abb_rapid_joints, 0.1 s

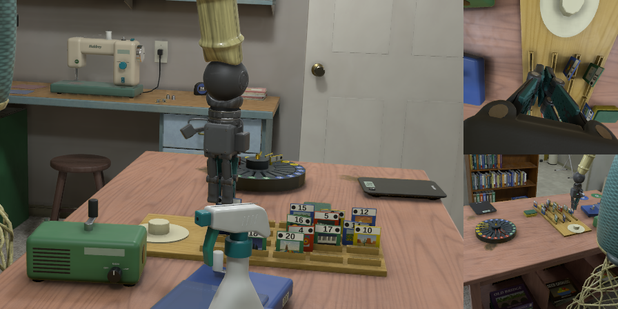R joints 135 37 -12 120 -71 -16 -102, 530 -485 883, 1 0 -100, 68 73 1, 2. Torso joints 760. Base. Camera -16 -1784 1271, 39 90 -21, 92 -39 4
MoveAbsJ [134.5,36.5,-12.0,120.3,-71.5,-15.6,-101.6], vmax, fine, tool0;
g_MoveTo 2.2;
Set_torso [760.2];
Set_base [0.0,0.0,0.0];

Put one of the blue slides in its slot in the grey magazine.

MoveAbsJ [136.1,34.0,-7.5,119.9,-64.0,-20.1,-95.5], vmax, fine, tool0;
g_MoveTo 0.0;
